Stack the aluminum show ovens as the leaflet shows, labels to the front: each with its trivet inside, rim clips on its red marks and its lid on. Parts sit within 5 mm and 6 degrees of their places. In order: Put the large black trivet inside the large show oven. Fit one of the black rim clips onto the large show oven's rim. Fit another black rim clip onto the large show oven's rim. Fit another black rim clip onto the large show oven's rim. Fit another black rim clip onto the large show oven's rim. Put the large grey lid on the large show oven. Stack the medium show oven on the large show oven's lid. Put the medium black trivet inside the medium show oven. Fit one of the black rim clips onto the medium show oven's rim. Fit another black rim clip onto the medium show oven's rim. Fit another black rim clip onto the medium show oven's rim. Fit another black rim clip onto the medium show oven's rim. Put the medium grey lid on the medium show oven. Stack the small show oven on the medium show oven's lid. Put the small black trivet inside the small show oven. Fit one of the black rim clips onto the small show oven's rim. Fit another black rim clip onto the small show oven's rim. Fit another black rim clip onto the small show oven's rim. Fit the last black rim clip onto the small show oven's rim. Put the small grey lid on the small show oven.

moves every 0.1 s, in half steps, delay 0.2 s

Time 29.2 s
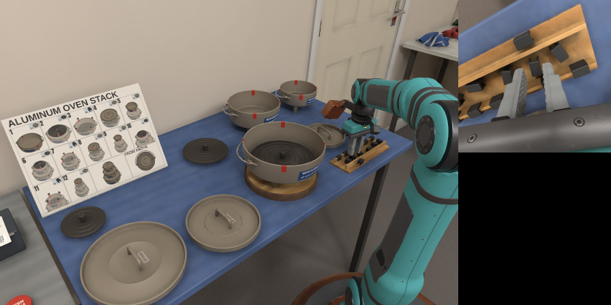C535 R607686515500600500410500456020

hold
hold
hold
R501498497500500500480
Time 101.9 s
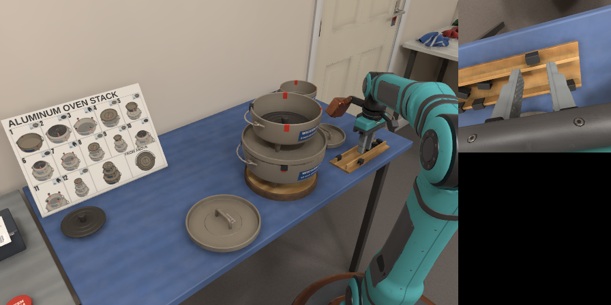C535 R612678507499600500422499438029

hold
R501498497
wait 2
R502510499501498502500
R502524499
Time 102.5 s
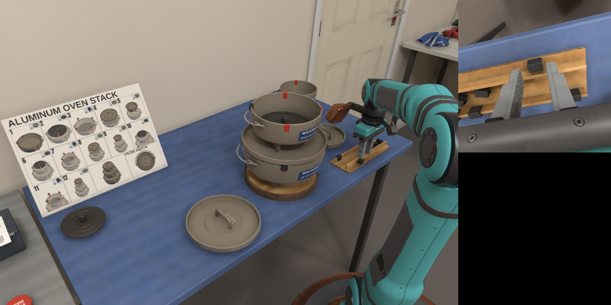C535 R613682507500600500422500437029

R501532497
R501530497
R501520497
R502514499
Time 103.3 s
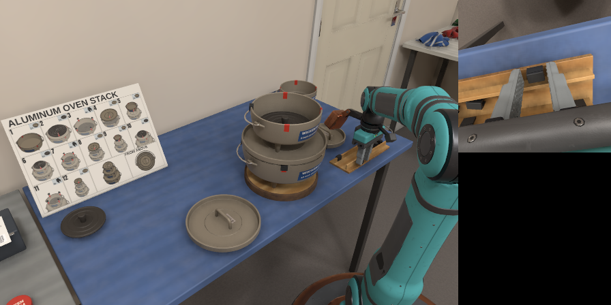C535 R613689507500600500423500436029

hold
hold
hold
hold
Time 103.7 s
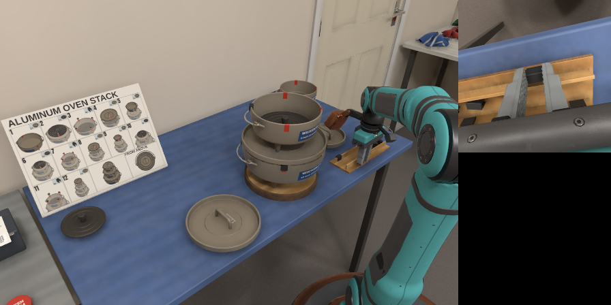C535 R613689507500600500423500436019

hold
R501482497
R499460498
R496424500500502500500
R487396500500506500500
R466372504500516500500
R443362506500526500500
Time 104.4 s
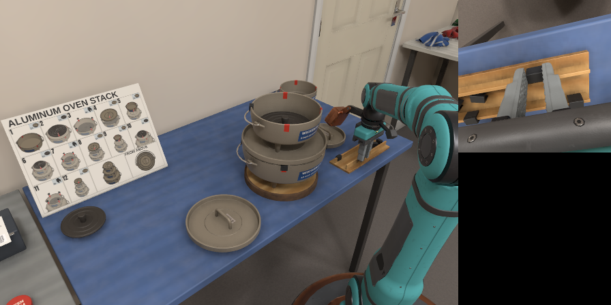C535 R613684507500600500423500436019

R424360509500532500500
R416362511501536502500
R410366512501536502500
R405370512501538502500
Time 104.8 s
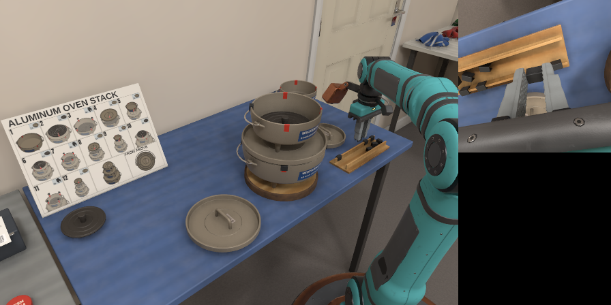C535 R605662508500600500416500446019

R397374514498538501500
R391380514498540501500
R383388516498540501500
R377398517501542502500
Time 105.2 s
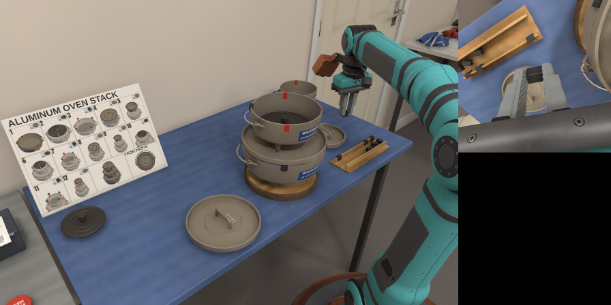C535 R590640510500600501406501465019

R366414518501542502500
R358432520501542502500
R358458520499538503500
R368482517499532503500
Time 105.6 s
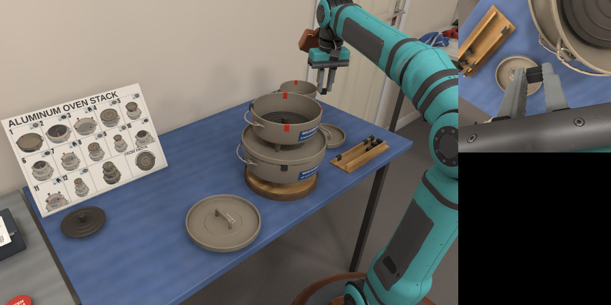C535 R572624512501600500401501485019

R402506514499524503500
R437520507
R470520504500508500500
R488512499
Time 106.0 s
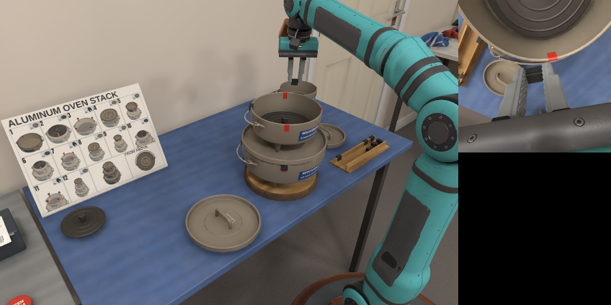C535 R547618516500600500400500508019

hold
hold
hold
R501512497
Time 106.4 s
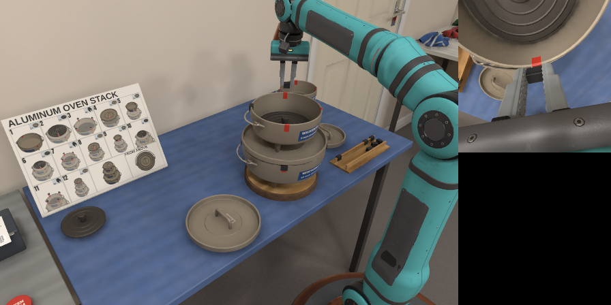C535 R544621516500600500401500512019

R501526497501500502500
R501534497
R499530498
R501522497
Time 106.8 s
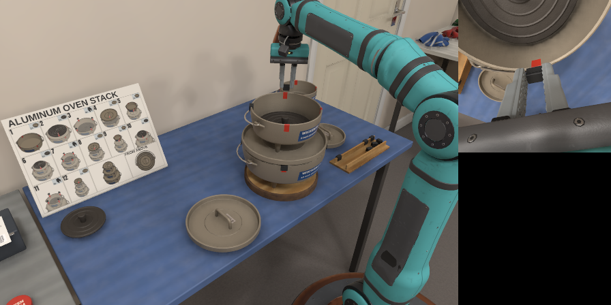C535 R543624516500600500401500512019

R500514500
R502506499
R502502499500500500510
R501500497500500500509
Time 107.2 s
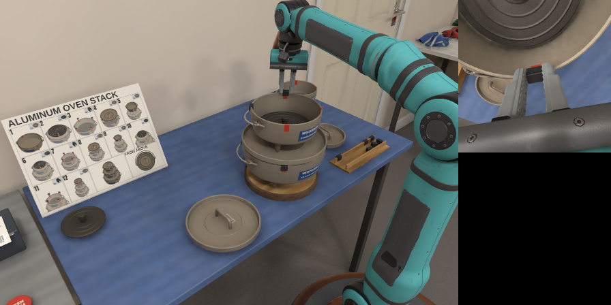C535 R543627516500600500401500512019

hold
hold
hold
hold
R501480497
